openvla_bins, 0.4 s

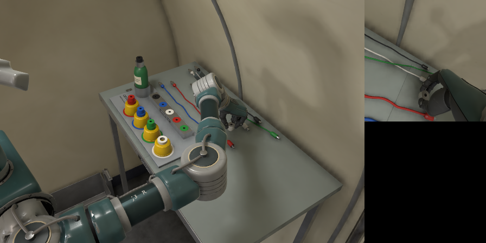R 165 11 1104, 0 73 68, 93 -25 27, 14, tips 15 34 124, 24 62 125, 6 65 125, -10 41 58, -21 41 52. Base. Camera 794, 0 -74 -67

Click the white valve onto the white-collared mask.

69 128 99 128 128 128 1 128 129 127 128 128 128 128 127 127 128 128 127 128 129 127 128 128 128
